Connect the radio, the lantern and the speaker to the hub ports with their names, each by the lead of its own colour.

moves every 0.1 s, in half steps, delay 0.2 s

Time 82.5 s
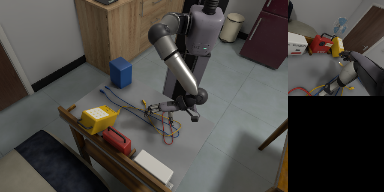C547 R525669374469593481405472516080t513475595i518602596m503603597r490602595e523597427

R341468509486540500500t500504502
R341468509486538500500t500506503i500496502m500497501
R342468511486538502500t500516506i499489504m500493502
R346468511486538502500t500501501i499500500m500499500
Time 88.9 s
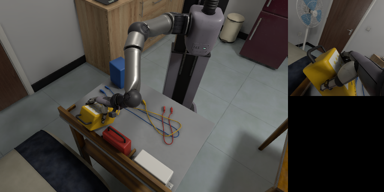C547 R460664375455587479426478564080t512492603i517592601m503585606r490587602e502603439

R504482499468498524500r500492502
R505484503466500524500
R505488505468500524500
R508490509466500524500t500527502
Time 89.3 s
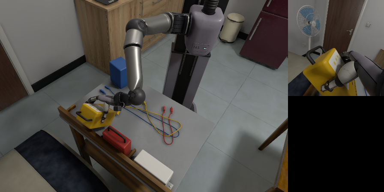C547 R460661374445574463428479566080t510491603i517591601m503585606r490586602e500600441

R510492510466500524500
R512496512466500526500
R513498514468500526500
R513500514468500526500
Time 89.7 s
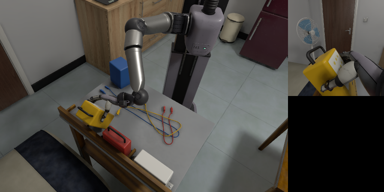C547 R460660375435557450431483570080t511491603i517591601m503585606r489587602e499600443

R513502516466500524500t501527502
R511506516466500524500
R513508516466500524500
R511508514470500524500
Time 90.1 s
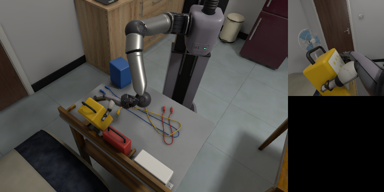C547 R462660377428536441433487573080t511491603i517591601m503585606r489587602e499602442

R510506512473500521500
R508502509482500513500
hold
Rt502527502r500491502
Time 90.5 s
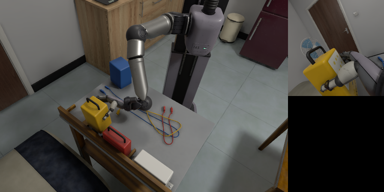C547 R463661378425516436434491575080t511491603i517591601m503585606r489587602e500607440

R503496504
hold
hold
hold
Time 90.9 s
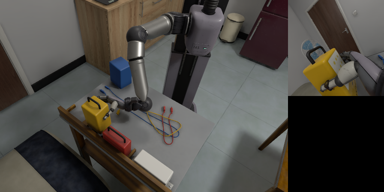C547 R463662379425513436434492575080t512491603i517591601m503585606r489586602e501608439

hold
R503494504
hold
R503492504
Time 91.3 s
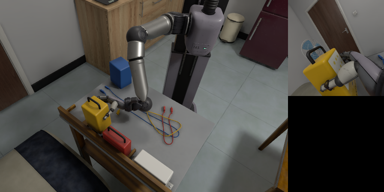C547 R463662379425514436434492575080t512491603i517591601m503585606r489586602e501608439

hold
hold
hold
R502494498493502507500
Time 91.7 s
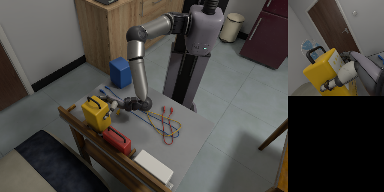C547 R463662379425514436434492575080t512491603i517591601m503585606r489586602e500607439

R501494496488502514500
R501496496488502514500
R502496498
hold
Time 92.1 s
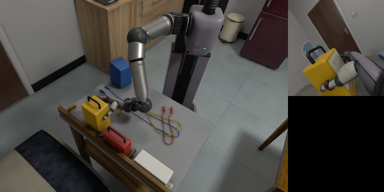C547 R463661378424508436435492576080t512491603i517591601m503585606r489586602e501609438

Ri500484504m501479499
hold
hold
R502504502
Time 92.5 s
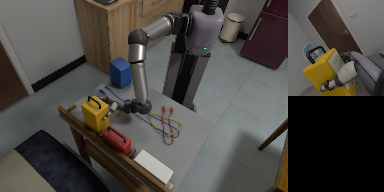C547 R463661378423505436436492576080t512491603i517591601m503585606r489586602e502610437

R502512500500498500500
R502524500
R502526502
R503520504
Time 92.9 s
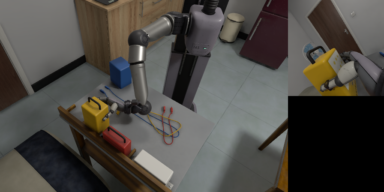C547 R463663378424505436435492576080t512491603i517591601m503585606r489586602e503611437

hold
hold
R502494502
hold
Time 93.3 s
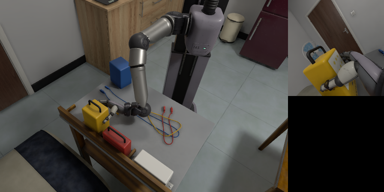C547 R463667378424505435435492576080t512491603i517591601m503585606r489586602e504614436

hold
hold
R502500502
R502506502
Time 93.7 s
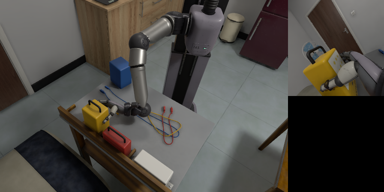C547 R463667378424505435435492576080t512491603i517591601m503585606r489586602e504614436

R500508498
R499506496
hold
hold
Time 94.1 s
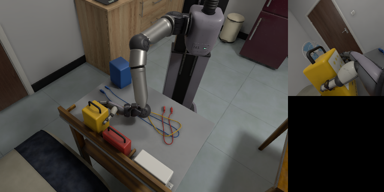C547 R462668377424505435435492576080t512491603i517591601m503585606r489586602e504615436

hold
R502496502t500521502i500488503m501484500r501494502
Rt500507502i500496502m500494501r500498501
Rt500499500i500501500m500501500r500501500
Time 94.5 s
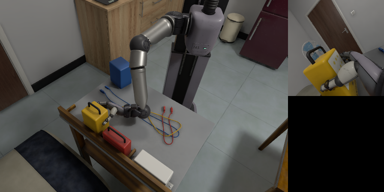C547 R462669377424506435435492576080t512491603i517591601m502585606r489587602e504616435

Rt500498500i500501499m500502500r500501500
Rt501499499i500502498m501503499r500502500
Rt501499500i500503498m501503499r500503499
R500498502t502493496i501512492m501510494r501506497
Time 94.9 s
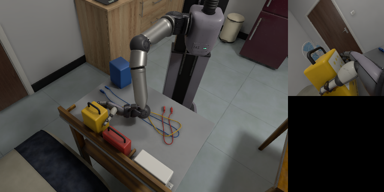C547 R462669377424505435435492576080t511486602i516595599m502588606r488590602e505616435

Rt501493495i502515490m501512493r502506496
Rt499492494i501509494m501508495r501508495
Rt500499499i500500501m500502499r500504497
Rt501502501i500495504
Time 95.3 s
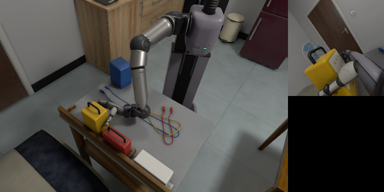C547 R462669377424505435435492576080t512478597i518608591m503599600r490597598e505616435

Rt502503502i500494505m500499501
Rt501502501i500494505
Ri500494504
Ri500496503
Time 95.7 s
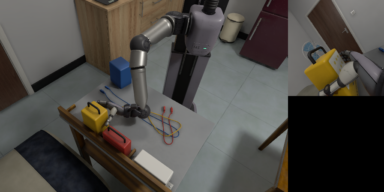C547 R462669377424505435435492576080t513479597i517604595m503599600r489600596e504616435

hold
hold
hold
hold
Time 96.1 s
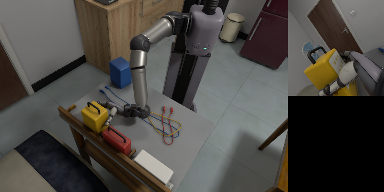C547 R462669377424505435435492576080t513480598i517599598m503599600r489600596e504616435

hold
hold
hold
R505498503
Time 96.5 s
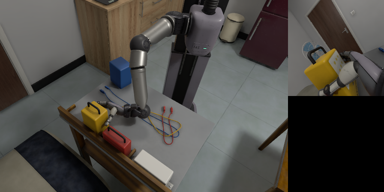C547 R462669377424505435435492576080t513480598i517599599m503599600r489600596e504616435

R516496511
R531494525
R548482540
R558470551
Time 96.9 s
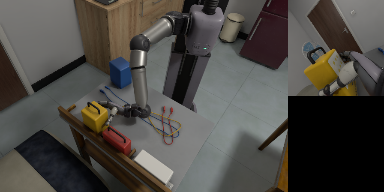C547 R463669378424505435435492576080t513480598i517599599m503599600r489600596e504616436

R560456551e490450512
R552450544e503444504
R536462530e510452498
R519478515e506476499
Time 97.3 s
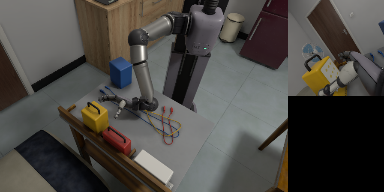C547 R472664386424505435435492575080t513480598i517599599m503599600r489600596e502610437

Re504496497
hold
hold
hold
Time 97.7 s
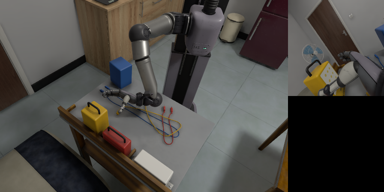C547 R476660388424505435435492576080t513480598i517599599m503599600r489600596e503604438

hold
hold
R502498500
hold
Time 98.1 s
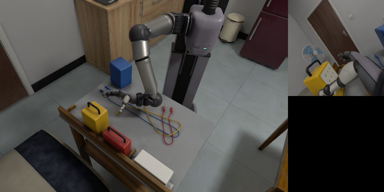C547 R476660388424505435435492576080t513480598i517599599m503599600r489600596e503604437

hold
Ri500499500
Rt500502502i501497502m500499501r500492503
Rt500505504i502494504m501495503r500468503
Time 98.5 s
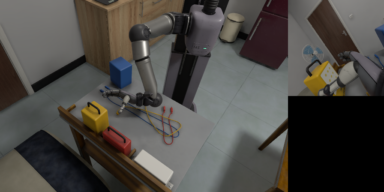C547 R476660388424505435435492576080t513480598i517599599m503599600r489600596e503605437

Rt500508504i502492505m502492504r501440481
Rt500508503m502492504r502448463
Rt500505502r500471460
Rr501493480
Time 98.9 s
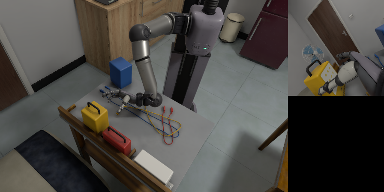C547 R476660388424505435435492576080t513486602i519592603m505593603r491549589e503605437

Rr501499494
Rr501500496
R503502506505498495500t500512501i500491501m500491500e500490502
R506506511516492485500i500488501m500488500e505468503
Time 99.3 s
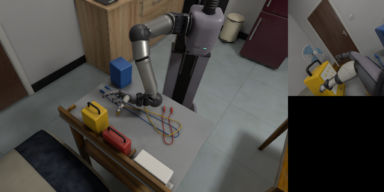C547 R476660388424505435435492576080t513489603i520590604m505590605r491534559e503605437

R508510521528486475500t500512500i500487500m500488500e506440511
R507512527541482465500t500512500i500488500m500488500e495428527
R508516533549478457500t500513500i500487500m500488500
R506520535555478454500t500514500i500488500m500488500
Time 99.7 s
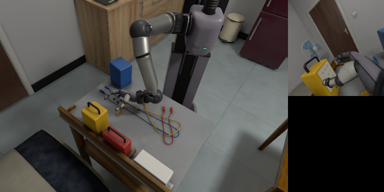C547 R476662390429519433430490571061t513503604i519575605m505577605r492534556e504600438

R508522535557476456500t500512500i500488500m500488500
R507522531560476457500t500510500i500488500m500488500
R509522529560476461500t500509500i500488500m500488500
R509524529563476463500t500510500i500494500m500489500
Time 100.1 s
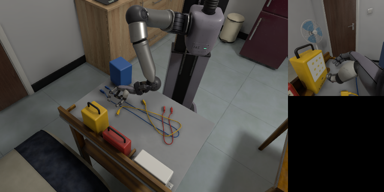C547 R478667396447556436419489558029t513518605i519560605m505561605r492534556e499589447

R509524529563476465500t500504500i500494500m500495500
R509524527565474466500t500504500m500496500
R506528525562476469500t500504499i500497499m500497499
R508534523556478474500t501515495i499493497m499492497r500500498
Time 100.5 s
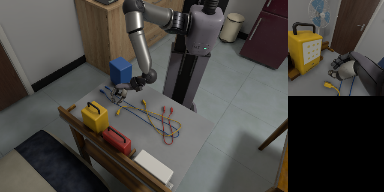C547 R480672401470585457410490542010t513527605i520550606m505550605r492534556e495584455

R505538517545484480500t500503499i500498499m500498499r500500499
R506540511532488486500t501508497i499496499m500496498r500500498
R503532506t499494502i501504501m501503501r500500501
R503520504508496499500i501503501m500504501
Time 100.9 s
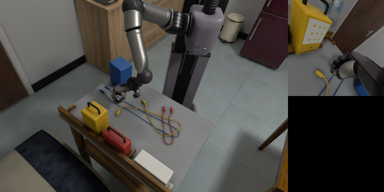C547 R481679405488598483404493528000t513535602i519545604m505545604r492534554e495584457

Rm500504502
Rt500498501
R502498500500500500500
hold
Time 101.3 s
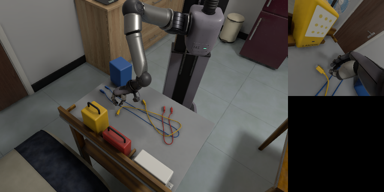C547 R481682406490599488404493525005t512531604i520548605m505548605r492534555e495586454

hold
hold
R508498497 B500499499
R515498493500498500500 B499497496
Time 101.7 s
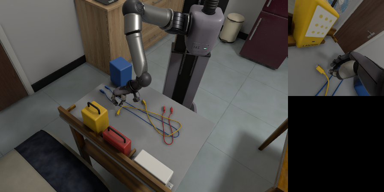C547 R481682406490599488404493526005t512530604i520548605m505549605r492534555e495586454

R524498486 B499495492
R533498480500496500500 B499493489
R542498472500494500500 B499491487
R553498464500492500500 B498489485
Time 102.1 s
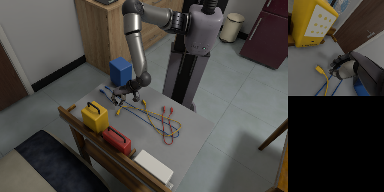C547 R481682407490599488404493526005t512530604i520548605m505549605r492534555e494586455

R561498463500492500500 B498487482
R566498458500490500500 B497486480
R573498455500490500500 B497485478
R577498450500488500500 B497484477
